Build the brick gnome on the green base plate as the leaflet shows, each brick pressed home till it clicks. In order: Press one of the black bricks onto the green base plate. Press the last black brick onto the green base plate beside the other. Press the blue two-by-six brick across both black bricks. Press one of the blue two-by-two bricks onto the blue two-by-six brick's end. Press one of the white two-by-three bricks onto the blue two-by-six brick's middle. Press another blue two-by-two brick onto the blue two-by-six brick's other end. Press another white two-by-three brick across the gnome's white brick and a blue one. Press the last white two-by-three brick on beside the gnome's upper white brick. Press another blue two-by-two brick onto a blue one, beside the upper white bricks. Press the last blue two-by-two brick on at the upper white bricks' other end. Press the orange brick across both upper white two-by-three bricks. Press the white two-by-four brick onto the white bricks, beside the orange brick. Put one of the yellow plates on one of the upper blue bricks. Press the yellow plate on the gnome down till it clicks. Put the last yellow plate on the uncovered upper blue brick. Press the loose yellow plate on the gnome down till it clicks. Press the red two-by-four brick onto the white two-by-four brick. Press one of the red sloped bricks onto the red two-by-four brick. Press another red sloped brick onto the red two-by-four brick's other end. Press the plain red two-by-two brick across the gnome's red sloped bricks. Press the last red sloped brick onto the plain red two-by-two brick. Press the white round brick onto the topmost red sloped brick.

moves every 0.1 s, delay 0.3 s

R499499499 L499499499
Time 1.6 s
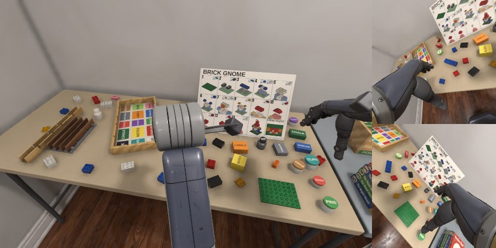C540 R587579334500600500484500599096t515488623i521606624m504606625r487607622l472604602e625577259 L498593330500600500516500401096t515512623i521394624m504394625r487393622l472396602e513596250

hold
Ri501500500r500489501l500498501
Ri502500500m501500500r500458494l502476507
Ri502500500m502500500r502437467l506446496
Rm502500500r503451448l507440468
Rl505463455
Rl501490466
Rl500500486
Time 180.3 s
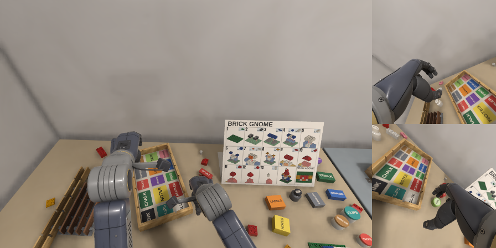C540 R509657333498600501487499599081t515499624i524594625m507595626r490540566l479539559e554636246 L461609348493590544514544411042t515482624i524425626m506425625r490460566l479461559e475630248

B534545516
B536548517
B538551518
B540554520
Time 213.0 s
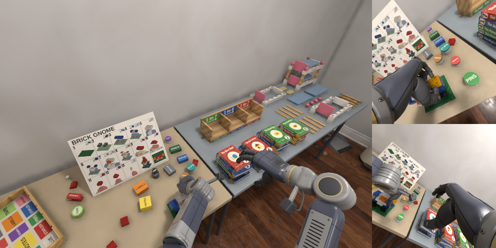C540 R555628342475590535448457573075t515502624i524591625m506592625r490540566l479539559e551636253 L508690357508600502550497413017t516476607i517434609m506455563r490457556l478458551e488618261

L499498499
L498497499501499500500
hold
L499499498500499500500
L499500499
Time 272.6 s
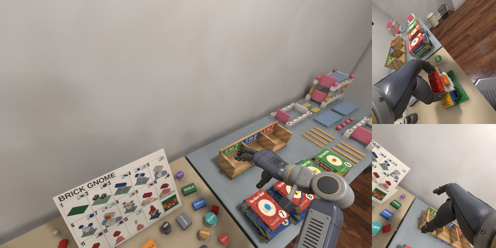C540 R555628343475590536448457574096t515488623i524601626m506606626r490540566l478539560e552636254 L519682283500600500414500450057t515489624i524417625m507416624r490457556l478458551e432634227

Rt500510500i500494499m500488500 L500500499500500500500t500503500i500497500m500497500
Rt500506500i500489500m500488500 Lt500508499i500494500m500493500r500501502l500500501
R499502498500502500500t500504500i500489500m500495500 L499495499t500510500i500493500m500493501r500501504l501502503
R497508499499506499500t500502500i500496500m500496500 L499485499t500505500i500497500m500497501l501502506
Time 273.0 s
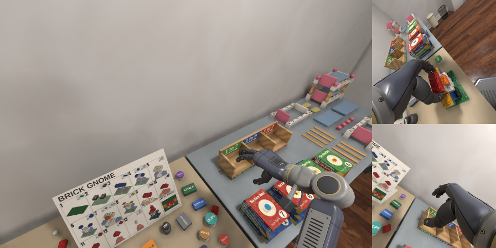C540 R555628343475590536448457574070t515506625i524592626m506591626r490540566l478539560e552636253 L519682283500600500413500450062t515491624i524414625m506414624r490457556l478458551e432634227

R494514500498510499500t500503500i500496500 L497478501r500501506l500501503
R493519500498515499500m500498500 L493476503500499500500t500498500l500500502
R492521499497518499500m500498499r500500499l501500499 L484475507500497500500r500501504l500500502
R492519499497518498500m500499500 L472474513500495500500r500500502e493498497
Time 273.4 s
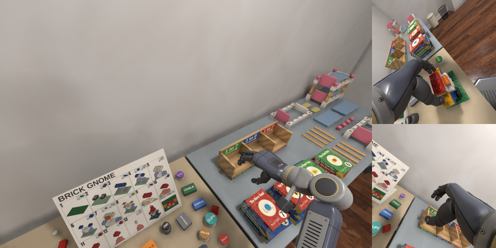C540 R554630343477590536451457576053t515512625i523581626m506580626r490540566l478539560e551636251 L518679283500600500414500450078t515500624i524408625m506407625r490458559l478460554e432634227

R492518500497518498500t500501500 L464475518500494500500r500500502
R493518501497519499500 L461476520500493500500l501500502
R494517500497519500500 L459477521500492500500
R494516500497518500500r500500501 L459478521500491500500
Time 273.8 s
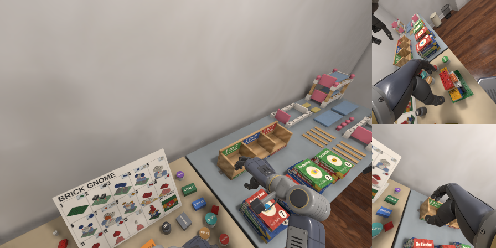C540 R552638344488593536471462588048t515515625i523578626m506578625r490540566l479539559e549635237 L511668287500600500416500446075t515499624i524408625m506408625r490459565l478460557e431633226

R494516500497518499500 L459478521500491501500
R495515500497519499500 L459478522500492501500
R496515500497519500500 L461479521500493500500
R496515501497519501500 L464482519500493500500
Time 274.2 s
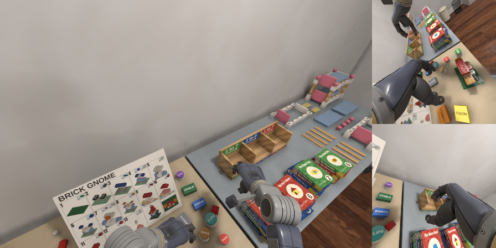C540 R549646344498594533496467594048t515515625i523578626m506578626r490540566l479539559e550633230 L494658296501600500423501436075t515499624i524408625m506408625r490459566l479461559e430633222

R496514501497519501500 L470484515500495500500
R496514501497519501500 L477488511500497501500
R497514500497519501500 L486493507500498501500
R496513500497519501500 L494497502
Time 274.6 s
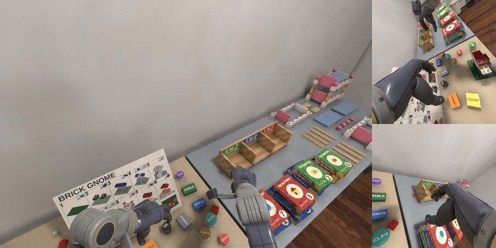C540 R547653344507596528522471593048t515515625i523578626m506578626r490540566l479539559e551633231 L477649305501600500431501428075t515499624i524408625m506408625r490459566l479461559e440635223

R496513501498519502500
R496514501498518502500
R496514500497518502500
R495514500497518503500
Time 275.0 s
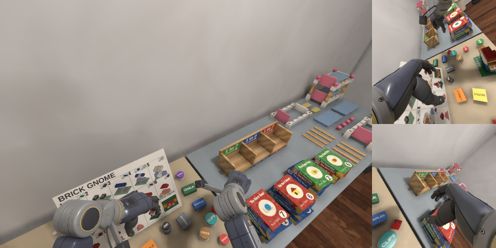C540 R545659345512597521548476584048t515515625i523578626m506578626r490540566l479539559e553635239 L470645309500600500433500426075t515499624i524408625m506408625r490459566l479461559e447636227

R496514501498519503500
R496514501498519503500
R496514501498518503500
R496514500498518503500
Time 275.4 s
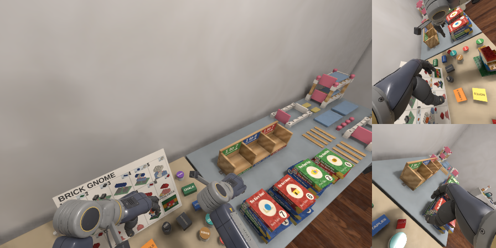C540 R544665345514598514570480569048t515515625i523578626m506578626r490540566l479539559e555636251 L470645309500600500433500426075t515499624i524408625m506408625r490459566l479461559e447636227

R496514500498518503500
R495514501498518503500
R496515501499518503500
R496516500499518504500
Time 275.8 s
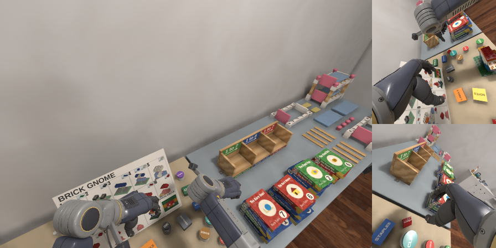C540 R542672345513599507587485547048t515515625i523578626m506578626r490540566l479539559e554635263 L470645308500600500433500426075t515499624i524408625m506408625r490459566l479461559e447636227

R496516500499518504500
R496516500500518504500
R496517500500519503500
R496519500500519503500
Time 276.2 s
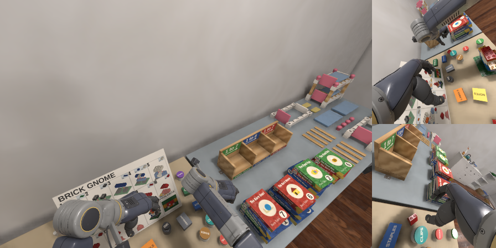C540 R540679346509600502597490521048t515515625i524578626m506578626r490540566l479539559e551633273 L470645308500600500433500426075t515499624i524408625m506408625r490459566l479461559e447636227

R496519500500518504500
R496520500500517504500
R496520500501514503500
R497518500501510502500
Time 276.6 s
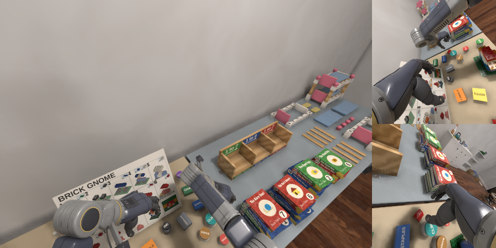C540 R538687346505600500600495493048t515515625i524578626m506578626r490540566l479539559e547630281 L470645308500600500433500426075t515499624i524408625m506408625r490459566l479461559e447636227

R498514499500506501500
R499509499500503501500
R500505499
R501502499
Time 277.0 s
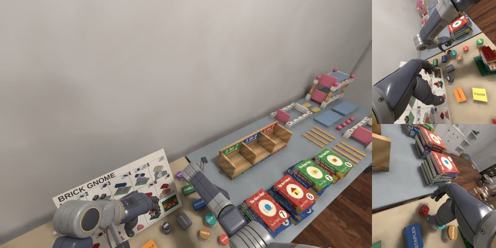C540 R536696346501600500596499472048t515515625i524578626m506578626r490540566l479539559e543626286 L470645308500600500433500426075t515499624i524408625m506408625r490459566l479461559e447636227

hold
hold
hold
hold
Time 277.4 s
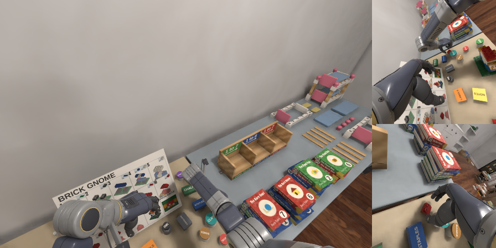C540 R536699346500600500595500469048t515515625i524578626m506578626r490540566l479539559e542625287 L470645308500600500433500426075t515499624i524408625m506408625r490459566l479461559e447636227

hold
hold
R499499499
L501499499
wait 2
L500500499
R500500499
R500508499
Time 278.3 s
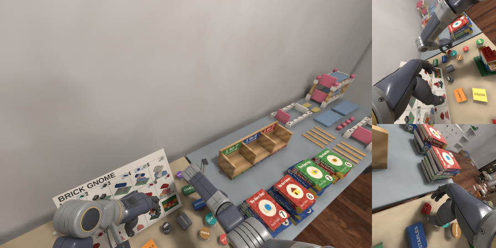C540 R536699346500600500595500469048t515515625i524578626m506578626r490540566l479539559e542625287 L470645308500600500433500426075t515499624i524408625m506408625r490459566l479461559e447636227

R500516498501499499500
R500518498
R500517499
R500510499
hold
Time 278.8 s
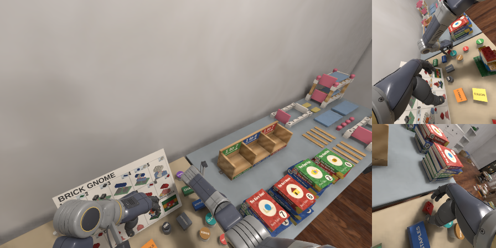C540 R536703346501600500595499470048t515515625i524578626m506578626r490540566l479539559e541625288 L470645308500600500433500426075t515499624i524408625m506408625r490459566l479461559e447636227

R501500499
hold
hold
Rt500504500i500496500m500496500
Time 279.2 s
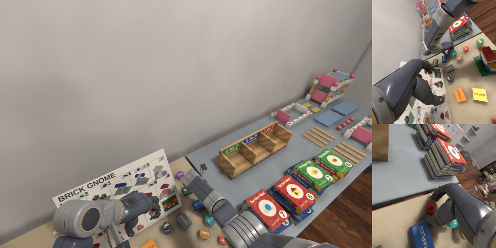C540 R535707346501600500595500470048t515515625i523578626m506578626r490540566l479539559e539623290 L470645308500600500433500426075t515499624i524408625m506408625r490459566l479461559e447636227

Rt500505500i500494500m500495500
Rt500505500m500495500
Rt500505500i500494500m500494500
Rt500505500i500494500m500495500
Rt500505500i500494500m500494500
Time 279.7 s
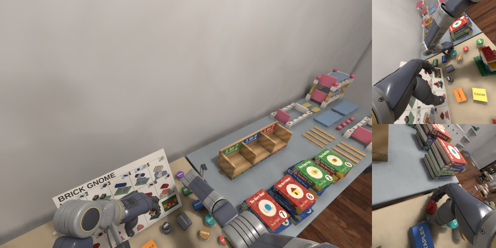C540 R536707346501600500595500470042t515518625i524575626m506575626r490540566l479539559e539623290 L470645308500600500433500426075t515499624i524408625m506408625r490459566l479461559e447636227

Rt500505500i500494500m500494500
Rt500502499i500498499m500499499
Rt500508498i500496499m500498499r500500499
Rt501515496i499494498m500495497r500500497l500501498
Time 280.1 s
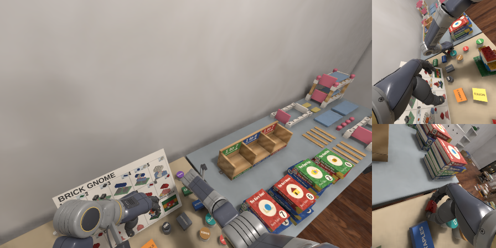C540 R536707346501600500595500470030t515523625i524568626m506568626r490540566l479539559e539623290 L470645308500600500433500426075t515499624i524408625m506408625r490459566l479461559e447636227

Rt501519495i499491498m500492497l501500497
Rr500500497l501500497
Rm499492497r500500497l501500497
Rr500500497
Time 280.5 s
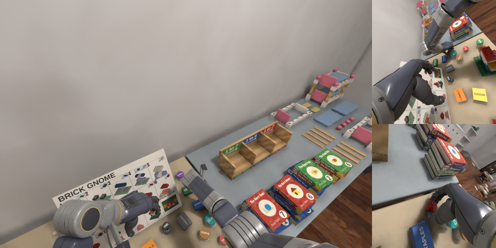C540 R536707346501600500595500470028t515524624i524567626m506567625r490540565l479539559e539623290 L470645308500600500433500426075t515499624i524408625m506408625r490459566l479461559e447636227

Rt502518495r500500497l500500498
Rr500500497l500500498
R500498499
R501491499
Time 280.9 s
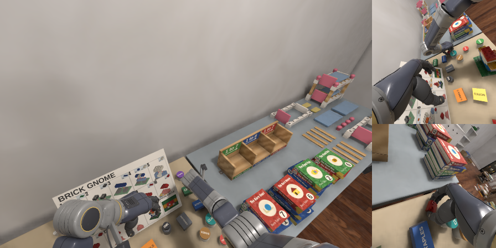C540 R536707346501600500595500470027t515525624i524566626m506567625r491540561l480539555e539623290 L470645308500600500433500426075t515499624i524408625m506408625r490459566l479461559e447636227

R504482498500499500500i498490497r499501498l500501499
R512476494500495500500
R521473489500491500500
R529472485500488500500r500501499l500501499
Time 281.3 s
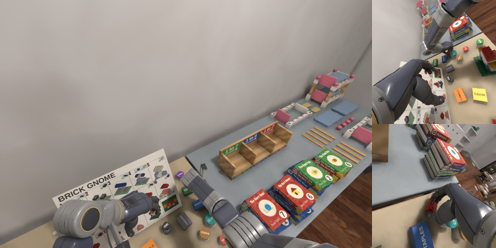C540 R536706346501600500595500470027t515525624i524566626m506567625r491539559l479539553e540624289 L470645308500600500433500426075t515499624i524408625m506408625r490459566l479461559e447636227

R534471483500485500500
R534473482500483500500
R533475483500482499500r500502499l500501499
R532477484500482499500
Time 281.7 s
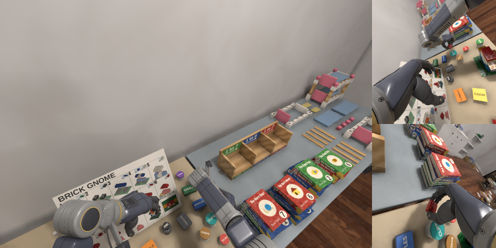C540 R544695343500600501598500482027t515525624i523566626m506567625r490540557l479540552e549631277 L470645308500600500433500426075t515499624i524408625m506408625r490459566l479461559e447636227

R532478485500482500500
R531479485500483500500
R531479484500483499500
R531478484500483499500
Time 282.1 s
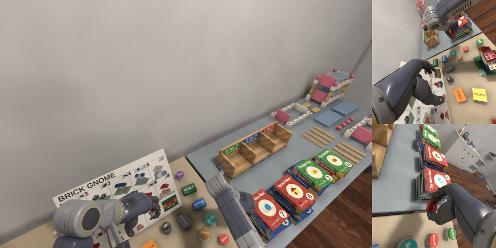C540 R558683336500600500600500508027t515525624i523566626m506567625r490542556l478542551e554636258 L470645309500600500433500426075t515499624i524408625m506408625r490459566l479461559e447636227

R532477484500482499500
R533477484500482499500
R535476483500483499500
R534476483500485500500
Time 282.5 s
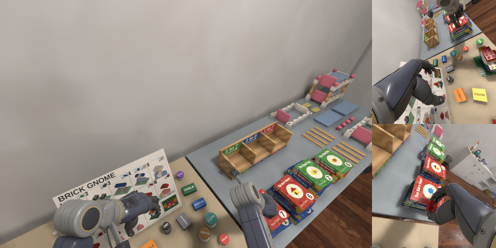C540 R572674330499600500594500533027t515525624i523566626m506567625r490543556l478542550e552636242 L470645309500600500433500426075t515499624i524408625m506408625r490459566l479461559e447636228

R531478484500487500500
R524483488500490499500
R517488491500494499500
R509493495500497500500
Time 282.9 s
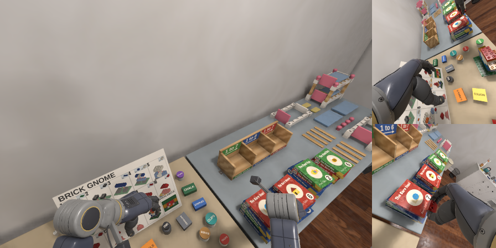C540 R587664323500600500583500556027t515525624i523566626m506567625r490543556l478542550e547634234 L470645309500600500433500426075t515499624i524408625m506408625r490459566l479461559e447636228

hold
hold
hold
hold
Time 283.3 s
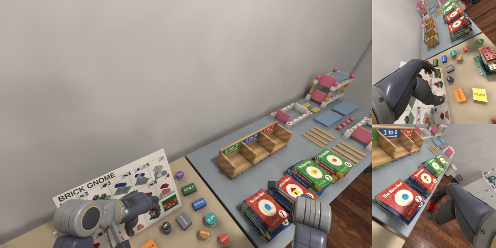C540 R595658319500600500577500564027t515525624i523566626m506567625r490543556l478542550e545634234 L470645309500600500433500426075t515499624i524408625m506408625r490459566l479461559e447636228

hold
hold
R499500499
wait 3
B498506503
B495517509
B490531516
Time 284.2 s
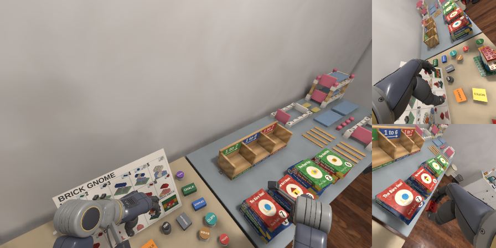C540 R595658319500600500577500564027t515525624i523566626m506567625r490543556l478542550e546634234 L470645309500600500433500426075t515499624i524408625m506408625r490459566l479461559e447636228

B486542521
B483551526
B481556529
B481558530
